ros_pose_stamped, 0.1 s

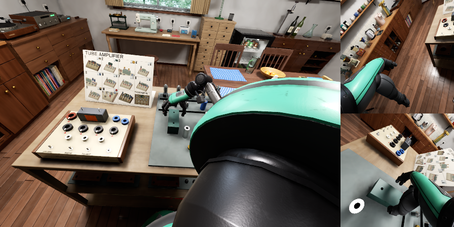R 358 -464 97, 1 -1 -100, 80 60 0, 73, tips 15 4 124, 23 91 126, 6 91 125, -10 40 66, -22 39 60. L 310 414 395, 0 0 -100, -100 0 0, 96, tips 15 12 123, 21 -106 124, 4 -106 125, -13 -107 122, -28 -104 102. Base. Head -50 40. Camera 95 -65 552, 42 -58 -69, -76 -64 7
right_pose: {position: {x: 0.3580, y: -0.4644, z: 0.0968}, orientation: {x: 0.449, y: 0.894, z: -0.003, w: 0.007}}
right_gripper: {position: 0.0726}
right_thumb: {thumb_x: 0.0151, thumb_y: 0.0036, thumb_z: 0.1241}
right_index: {index_x: 0.0234, index_y: 0.0912, index_z: 0.1256}
right_middle: {middle_x: 0.0060, middle_y: 0.0911, middle_z: 0.1253}
right_ring: {ring_x: -0.0101, ring_y: 0.0404, ring_z: 0.0661}
right_little: {little_x: -0.0216, little_y: 0.0389, little_z: 0.0596}
left_pose: {position: {x: 0.3099, y: 0.4145, z: 0.3949}, orientation: {x: -0.707, y: 0.708, z: 0.000, w: 0.000}}
left_gripper: {position: 0.0960}
left_thumb: {thumb_x: 0.0151, thumb_y: 0.0120, thumb_z: 0.1231}
left_index: {index_x: 0.0211, index_y: -0.1057, index_z: 0.1242}
left_middle: {middle_x: 0.0040, middle_y: -0.1062, middle_z: 0.1253}
left_ring: {ring_x: -0.0125, ring_y: -0.1069, ring_z: 0.1215}
left_little: {little_x: -0.0281, little_y: -0.1044, little_z: 0.1022}
base: {forward: 0.0000, left: 0.0000, turn_left: 0.000}
head: {pan: -0.876, tilt: 0.706}

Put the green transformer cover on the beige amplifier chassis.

right_pose: {position: {x: 0.3578, y: -0.4642, z: 0.0769}, orientation: {x: 0.449, y: 0.893, z: -0.003, w: 0.007}}
right_gripper: {position: 0.0636}
right_thumb: {thumb_x: 0.0151, thumb_y: 0.0094, thumb_z: 0.1241}
right_index: {index_x: 0.0234, index_y: 0.0873, index_z: 0.1256}
right_middle: {middle_x: 0.0060, middle_y: 0.0862, middle_z: 0.1253}
right_ring: {ring_x: -0.0101, ring_y: 0.0407, ring_z: 0.0661}
right_little: {little_x: -0.0214, little_y: 0.0389, little_z: 0.0601}
left_pose: {position: {x: 0.3101, y: 0.4145, z: 0.3949}, orientation: {x: -0.707, y: 0.708, z: 0.000, w: 0.000}}
base: {forward: 0.0001, left: 0.0001, turn_left: 0.000}
